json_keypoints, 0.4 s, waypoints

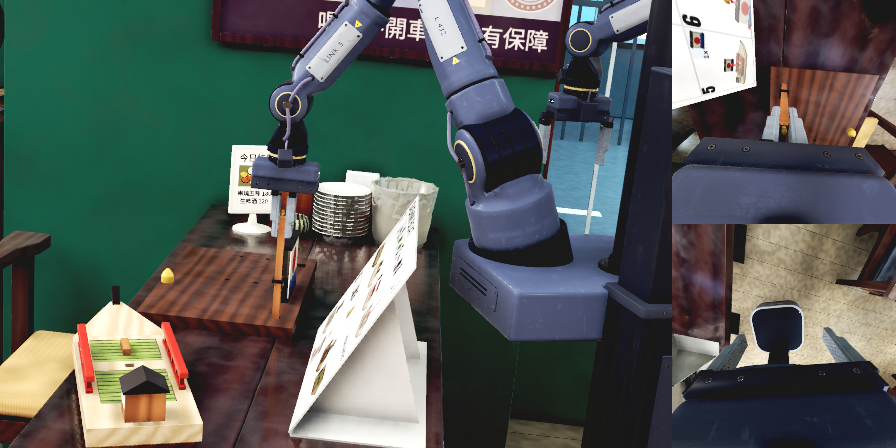R 368 -84 1059, 0 0 -100, 0 -100 0, 110. L 285 486 933, 0 0 -100, 34 94 0, 11. Base. Camera -1474 885 1433, 93 -26 -26, -25 -97 8
{"right": {"points": [368.0, -84.3, 1179.1, 367.7, -19.5, 1059.0, 367.7, -149.5, 1059.2]}, "left": {"points": [284.6, 486.0, 1052.7, 290.6, 500.6, 932.7, 279.9, 471.2, 932.7]}, "base": [0.0, 0.0, 0.000]}

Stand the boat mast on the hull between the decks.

{"right": {"points": [367.5, -84.9, 1179.1, 367.4, -19.9, 1059.1, 367.4, -149.9, 1059.1]}, "left": {"points": [250.0, 520.5, 1108.7, 255.4, 529.0, 988.7, 245.5, 511.6, 988.7]}}
